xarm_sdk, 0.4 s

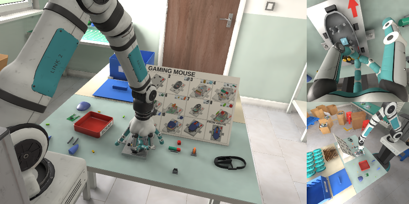R 470 -177 25, 0 0 -100, -93 -36 0, 5, tips 0 -10 132, 89 -29 145, 7 8 132, -7 9 132, -95 -31 143. Base. Camera -242 -345 659, 85 16 -50, 22 -97 7
arm.set_servo_cartesian([469.7, -177.0, 24.5, 179.8, 0.2, -68.8])
arm.set_gripper_position(27)
arm.move_thumb(0.0, -9.7, 131.7)
arm.move_index(89.2, -28.8, 145.3)
arm.move_middle(6.8, 8.2, 132.0)
arm.move_ring(-6.6, 8.8, 132.1)
arm.move_little(-94.7, -30.6, 143.4)
base.move(0.0, 0.0, 0.0)

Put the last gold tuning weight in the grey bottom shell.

arm.set_servo_cartesian([469.6, -177.0, 24.6, 179.7, 0.2, -68.8])
arm.set_gripper_position(44)
arm.move_thumb(0.0, -12.2, 131.3)
arm.move_index(88.9, -28.6, 145.4)
arm.move_middle(7.9, 9.4, 132.3)
arm.move_ring(-7.6, 10.1, 132.4)
arm.move_little(-95.8, -30.6, 143.3)
base.move(0.0, -0.2, 0.0)
